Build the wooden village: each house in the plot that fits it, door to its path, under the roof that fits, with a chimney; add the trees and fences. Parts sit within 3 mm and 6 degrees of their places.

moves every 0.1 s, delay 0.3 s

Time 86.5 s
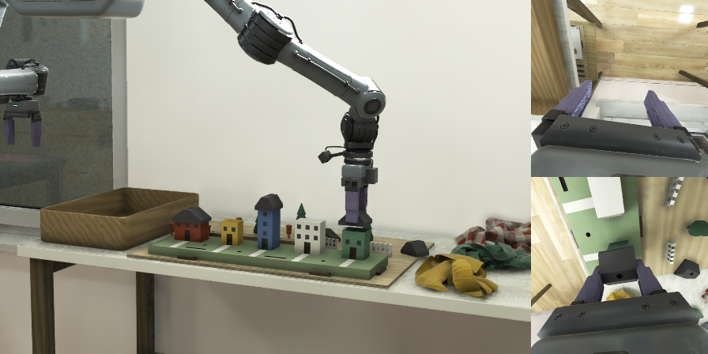C508 R556598747500600500540500591056e501492713 L325571887500600499414500551094e312523808

hold
hold
hold
R500501500502501498500
R500501500503501495500
R500502500503500495500
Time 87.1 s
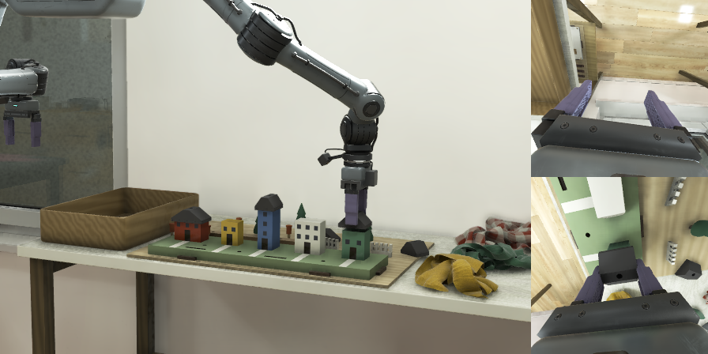C508 R556599747500600500540500592056e501492714 L325571887500600499414500551094e312523808

R501502500503500495500
R501503500
R500504500
R502503502
R504501502500500501500
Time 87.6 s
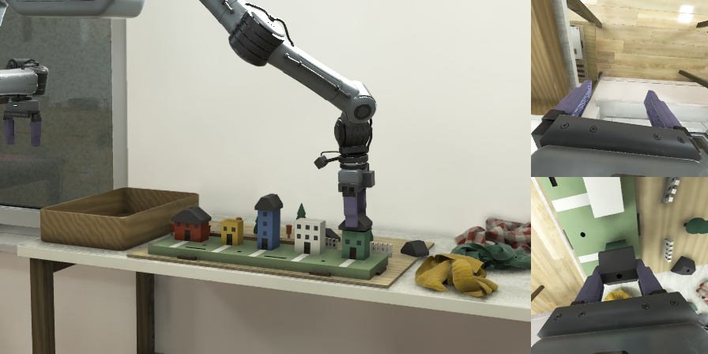C508 R556599747508600504541493591056e497493710 L325571887500600499414500551094e312523808

R503502501498500504500
R502503501496500507500
R501502501
R499502499499500502500
hold
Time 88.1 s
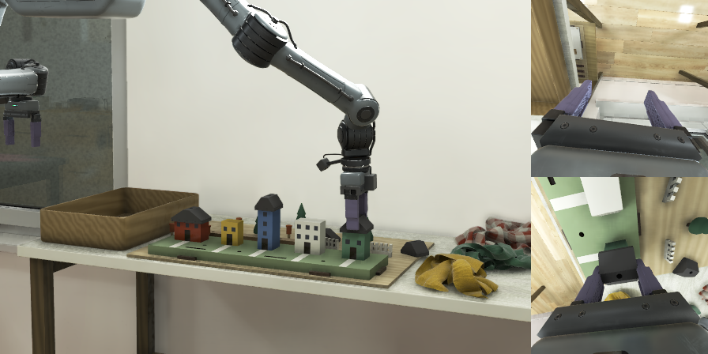C508 R557601747504600502541496591056e499494712 L325571887500600499414500551094e312523808

hold
hold
R499501500500500500510
hold
hold
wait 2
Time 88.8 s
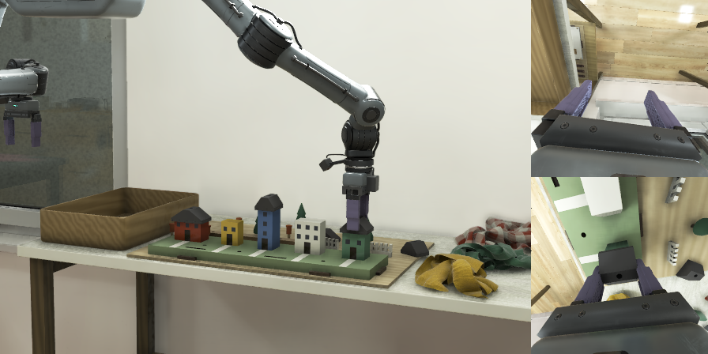C508 R557602747500600500541499591056e501494716 L325571887500600499414500551094e312523808

hold
hold
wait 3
R500487500
R500475503500500500497
R497472516
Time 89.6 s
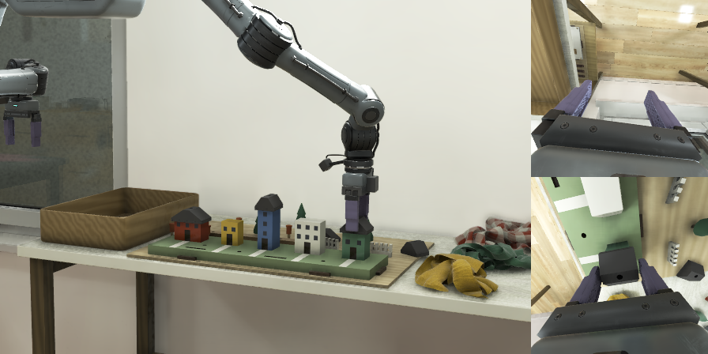C508 R557602747500600500541499591066e501494716 L325571887500600499414500551094e312523808

R492478533500499500500
R489492546
R489505551500499501500
R488513552500498501500
R489516552
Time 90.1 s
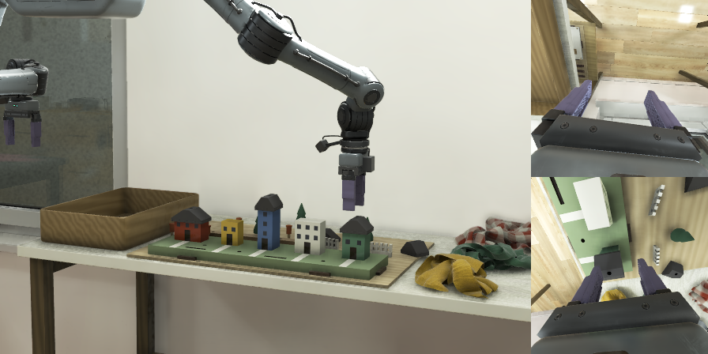C508 R555591757501600500540499592063e501492713 L325571887500600499414500551094e312523808

R488517552500499500500
R488518551500499500500
R489519551500498500500
R489520550
R489521549500499500500
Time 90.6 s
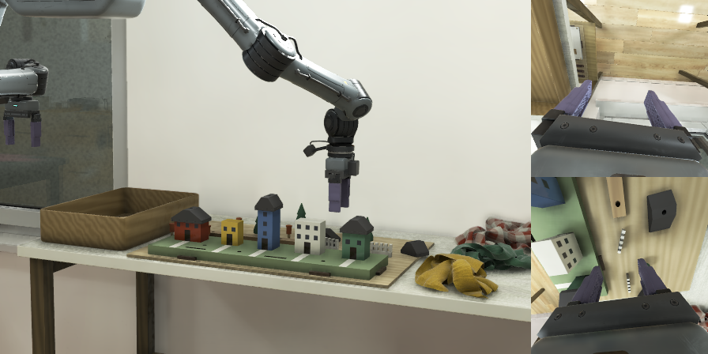C508 R549600789500600500538500593063e504503735 L325571887500600500414500551094e312523808

R490523545500499500500
R493522531
R497519515
R499512504
R500505501
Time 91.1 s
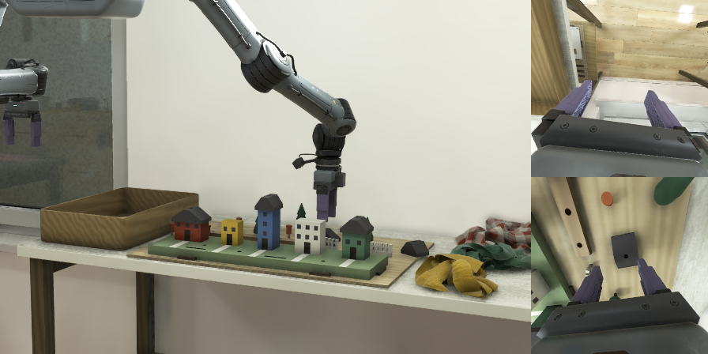C508 R544611812500600500536500593063e503509755 L325571887500600500414500551094e312523808

R500501500
hold
hold
hold
hold
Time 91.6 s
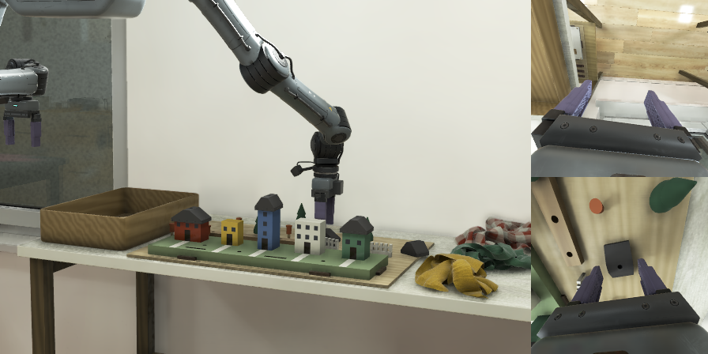C508 R544615815500600500536500593063e502510761 L325571887500600499414500551094e312523808

hold
R501513500500499500500
R502525500500499500476
R500521501
R500510500
R501504499
hold
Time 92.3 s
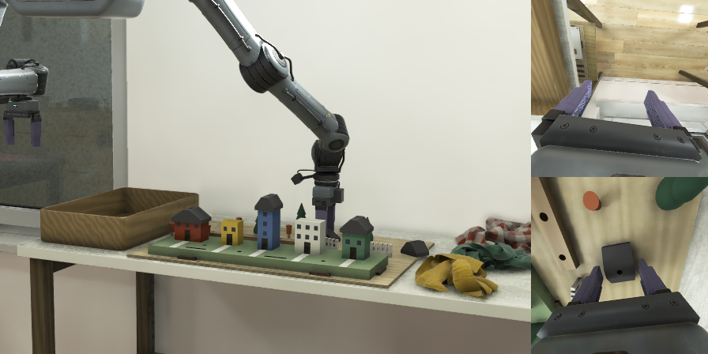C508 R544622815500600500535500594063e501510766 L325571887500600500414500551094e312523808

hold
hold
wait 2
R499489497
R498477491500501500500
R496470476e504498453
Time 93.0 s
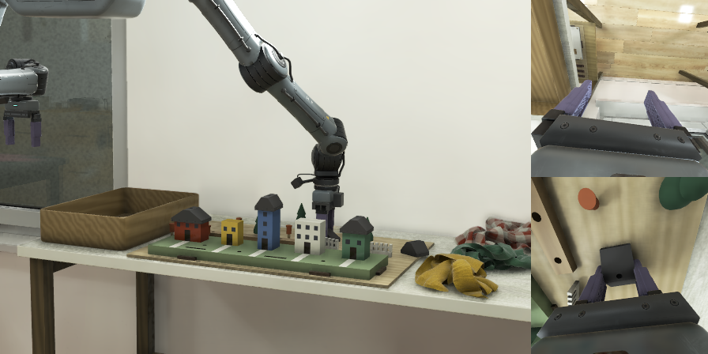C508 R544623815500600500535500594048e501509769 L325571887500600499414500551094e312523808

R492468463500501500500
R490469455500501501500
R489471453500502501500
R490472453
R489474453
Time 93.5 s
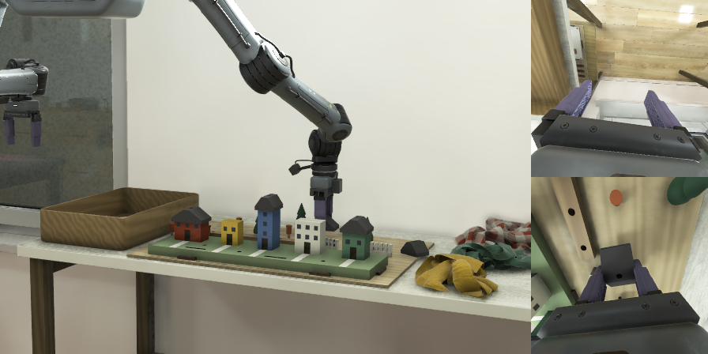C508 R542611805501600500536500593048e501509749 L325571887500600499414500551094e312523808

R489475452500502501500
R489478451
R489483449500502500500
R489490452
R492504467
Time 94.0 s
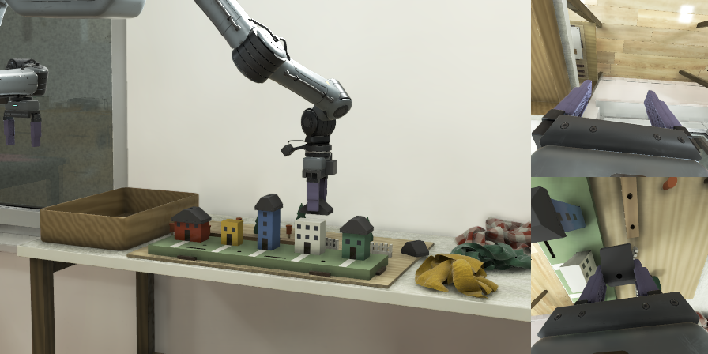C508 R535596780500600500539500592048e497501720 L325571887500600499414500551094e312523808

R497515485
R499512496
R500505499
hold
hold
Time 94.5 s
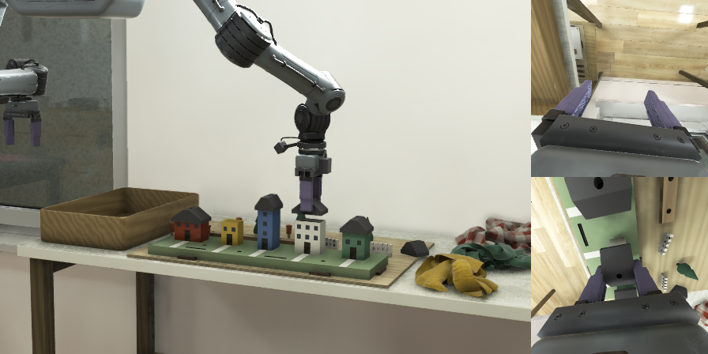C508 R530594759500600500540500592048e490494705 L325571887500600499414500551094e312523808

hold
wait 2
R499502500502501497500
R499503500503502494500
R498504499502501495500
R500504500
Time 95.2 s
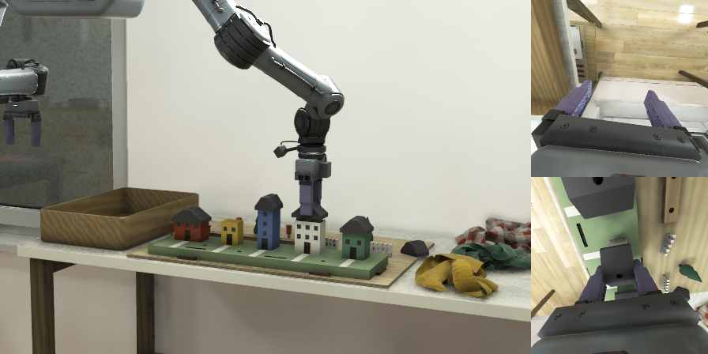C508 R530596759500600500540500592048e489494705 L325571887500600499414500551094e312523808

R503503501
R504502502
R503502502498500504500
R502503501496500507500
R501502500497500505500
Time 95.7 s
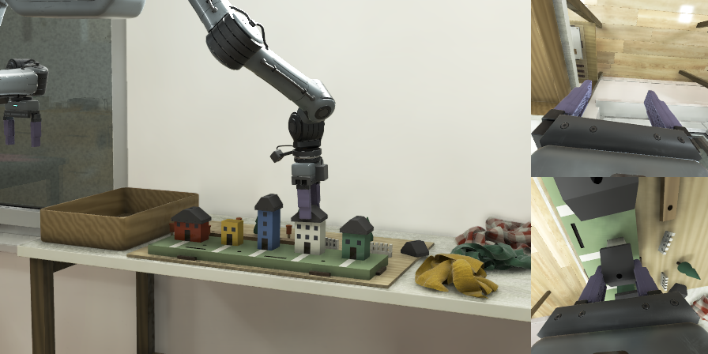C508 R530598759506600503542495591048e485494703 L325571887500600499414500551094e312523808

R498502499
hold
R499501500
Re503498501
hold
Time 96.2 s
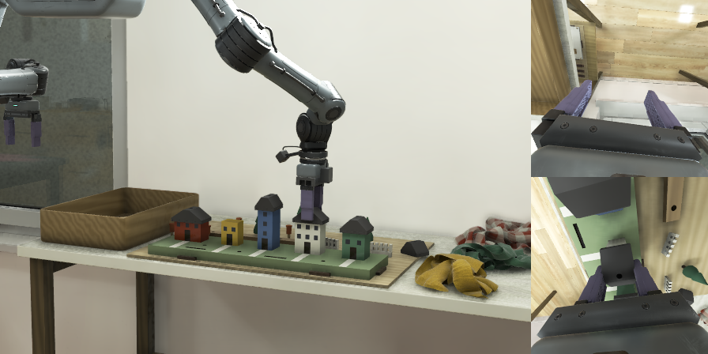C508 R531599759500600499542501591048e490496707 L325571887500600499414500551094e312523808

hold
R500501500499500500510
hold
hold
hold
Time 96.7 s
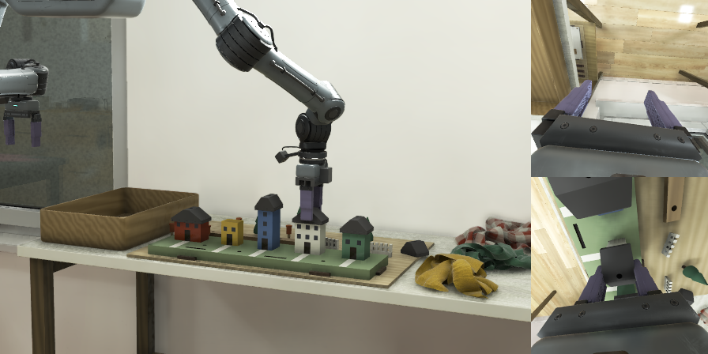C508 R531599760500600499542501591048e490495707 L325571887500600499414500551094e312523808

hold
R500500500
hold
hold
R500488500
R500476500
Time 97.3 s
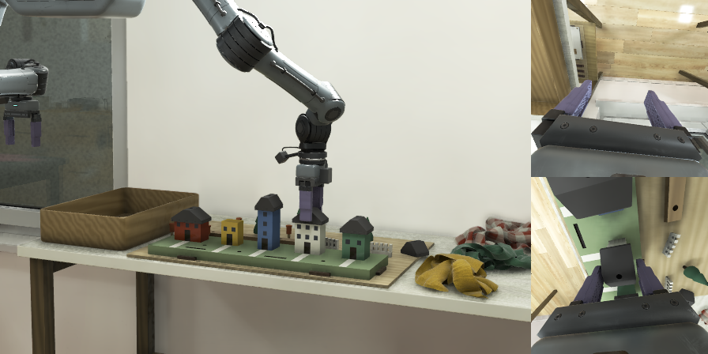C508 R531599759500600499542501591058e490496707 L325571887500600499414500551094e312523808

R501473500
R500477500
R500486500
hold
hold
